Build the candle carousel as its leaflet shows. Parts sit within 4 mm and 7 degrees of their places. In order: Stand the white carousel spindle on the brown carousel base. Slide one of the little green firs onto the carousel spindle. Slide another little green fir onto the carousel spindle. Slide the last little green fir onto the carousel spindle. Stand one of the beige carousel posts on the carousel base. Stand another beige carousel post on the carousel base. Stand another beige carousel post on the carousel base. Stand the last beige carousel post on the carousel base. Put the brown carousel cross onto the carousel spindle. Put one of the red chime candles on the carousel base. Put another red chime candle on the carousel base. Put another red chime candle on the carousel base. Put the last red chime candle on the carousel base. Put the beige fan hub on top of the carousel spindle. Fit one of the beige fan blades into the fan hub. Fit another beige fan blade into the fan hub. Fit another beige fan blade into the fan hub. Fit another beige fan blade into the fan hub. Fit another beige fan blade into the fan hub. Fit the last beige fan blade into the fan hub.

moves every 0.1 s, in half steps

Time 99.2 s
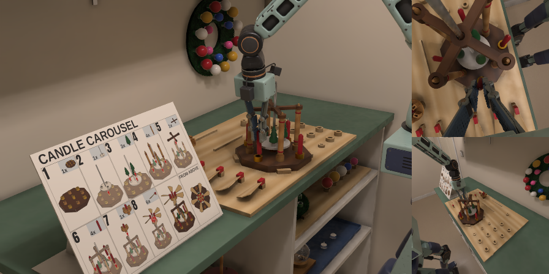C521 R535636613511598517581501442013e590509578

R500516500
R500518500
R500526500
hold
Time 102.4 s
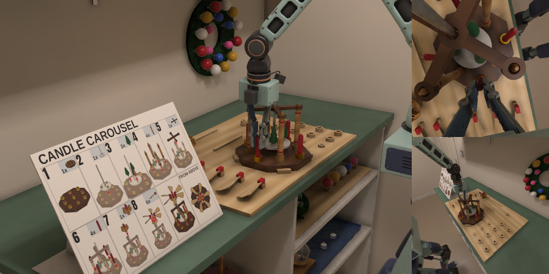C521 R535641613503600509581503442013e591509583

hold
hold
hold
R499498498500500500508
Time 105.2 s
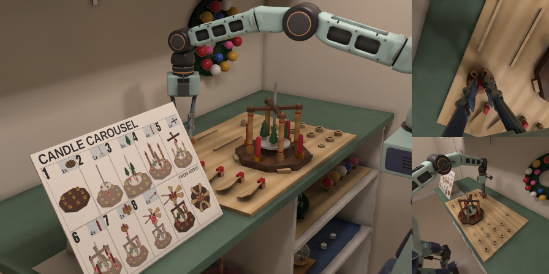C521 R482644642499600501600501507016e562557608

hold
hold
hold
R500496500
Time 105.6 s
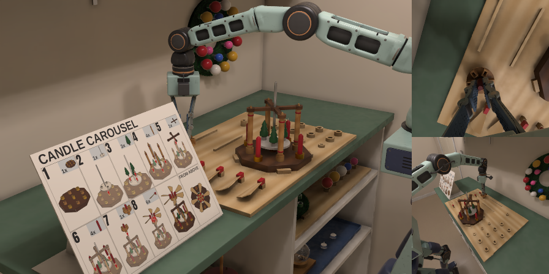C521 R482644642499600501600501507014e562557608

R500478500
R500458500
R507442496
R519438489
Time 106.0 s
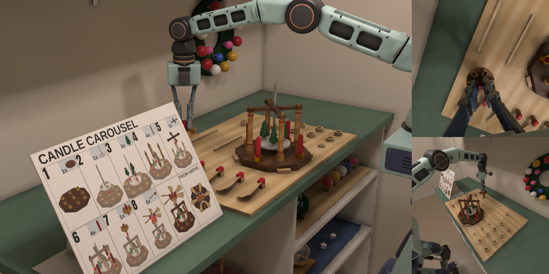C521 R483634641499600501600501507014e563552607

R546446473
R568452459
R588452449
R602450443
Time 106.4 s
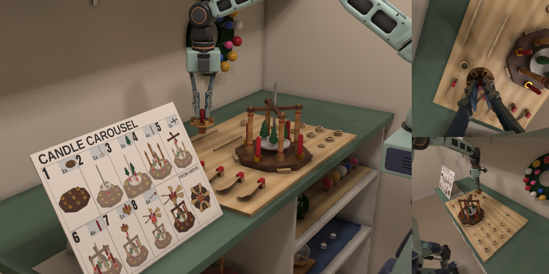C521 R499623632498600501600502507014e575528601

R603442447e587400469
R598428454
R592416475
R588406495
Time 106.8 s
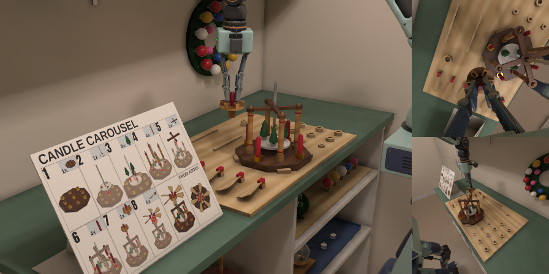C521 R520606624498600501600502507014e596507594

R586406513
R586408523
R586414526
R586418526
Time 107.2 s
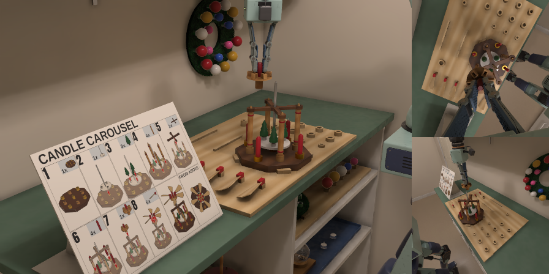C521 R539586628498600501600502507014e614498589

R571440523
R554464519
R530496513
R512518505
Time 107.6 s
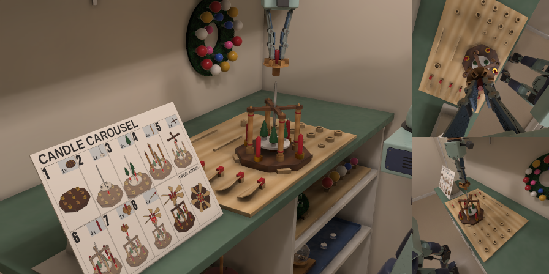C521 R549581632499600500600501507014e624495586

R504520502
hold
hold
hold
R497506500
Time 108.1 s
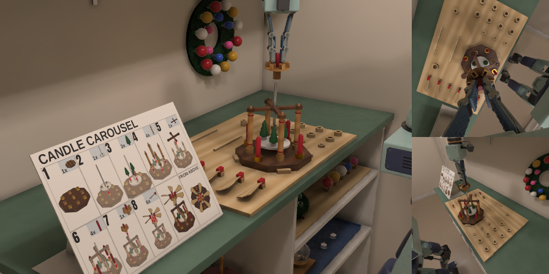C521 R549583632499600501600501507014e623495586

R499512498
R499516498
R500520500
R500524500500500503500
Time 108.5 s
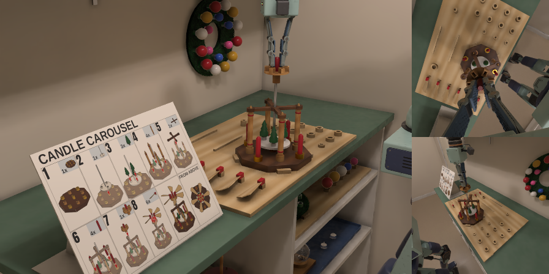C521 R549586632499600500600501507014e622495587

R500526500
R500526500
R500524500
R500514500
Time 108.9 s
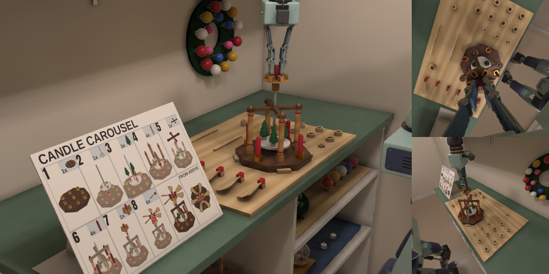C521 R549592632498600500600502507014e622496587

hold
R500500500
hold
R500500500500500500512
hold
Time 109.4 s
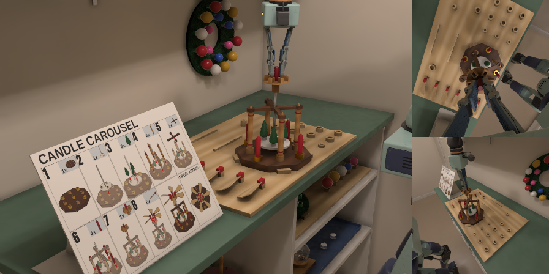C521 R549592632498600500600502507015e622496587

hold
hold
R500498500
R500478500
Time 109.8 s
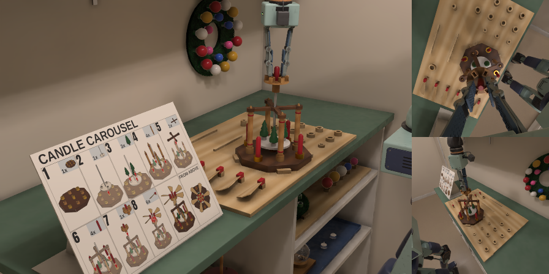C521 R549592632498600500600502507026e622496587

R500458500
R500452494502490499500
R498456486502478499500
R492482464503464500500
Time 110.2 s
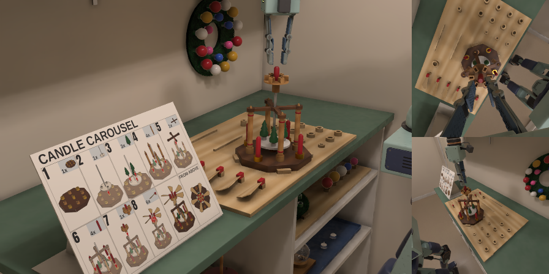C521 R549584631498600501599501513026e624495586

R487512445504448502500
R483540432507430502500
R481558429508414503500
R481572429508406506500
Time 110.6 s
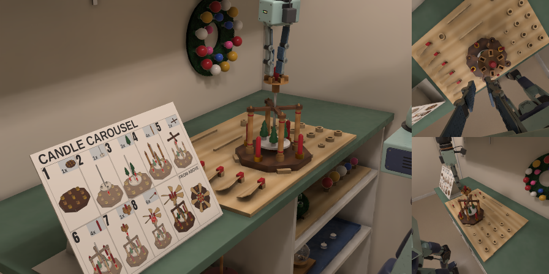C521 R545590616495600505578501563026e626494582

R480574435505406509500
R483576441504406507500
R484578442502406509500
R484580442501406510500
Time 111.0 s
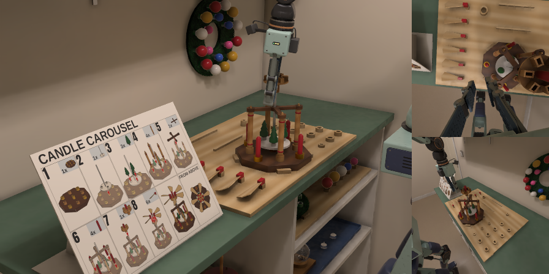C521 R541607602487599502517500599026e624494582

R484582442501404510500
R483588438498404510500
R482592434497406508500
R482592436495418507500
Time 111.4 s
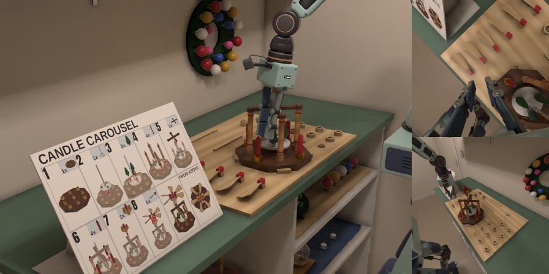C521 R537627589483598491448499585026e613498588

R486588438495430507500
R489566454497452505500
R493536474497476503500
R497516487498490501500
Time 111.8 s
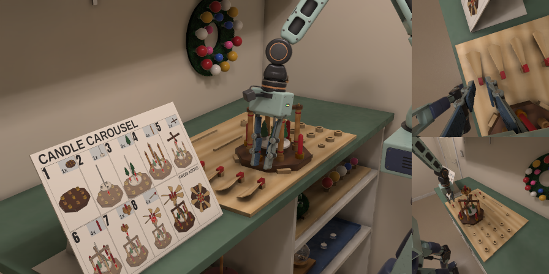C521 R534641578486597482420499560026e600505595

hold
hold
hold
R501518502
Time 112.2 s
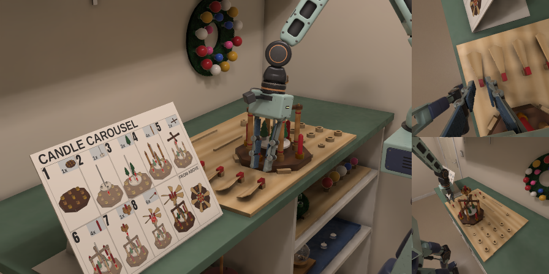C521 R534642578485597482419498559026e599506596

R501538502
R501542502
R501534502500500500474
R500520500
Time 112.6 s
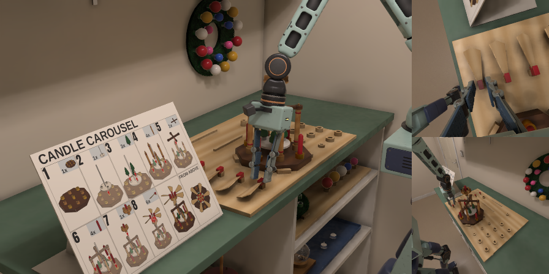C521 R534651578486597482419499559024e594510598

hold
R500500500
hold
hold
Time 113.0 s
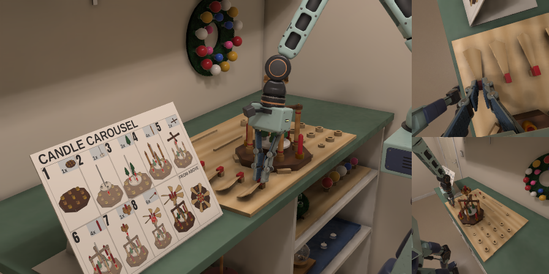C521 R534651578485597482419499559011e593510598

R500496500
R500478500
R499456498
R501436504500494500500
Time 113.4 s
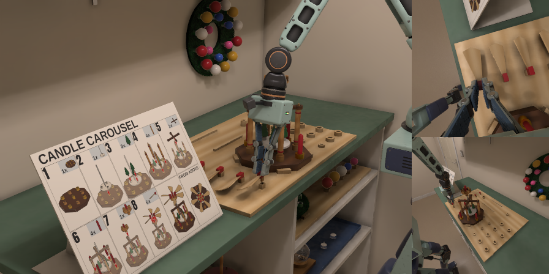C521 R534644578485597482419498558011e597508597

R505422514500486500500
R513410536497476500500
R522402555497466500500
R527402567497458500500
